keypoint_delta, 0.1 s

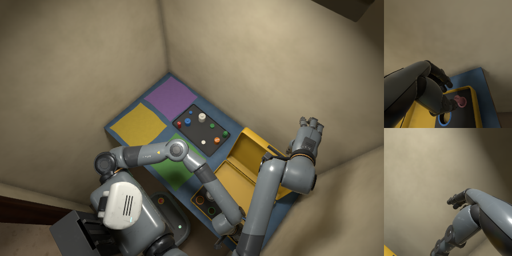R 352 696 294, 24 88 41, 46 -47 75, 96, tips 17 -13 122, 29 106 123, 6 107 125, -18 107 121. L 228 1162 -17, 7 100 -1, -94 7 33, 27, tips 17 -25 124, 25 -69 125, 6 -69 125, -13 -40 67. Camera 1261, 0 91 42, 100 0 0

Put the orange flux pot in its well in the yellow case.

R500500500500500500500500500t500500500i500500500m500500500r500500500 L497500506490500503509499498t500507500i500494500m500494500r500500500
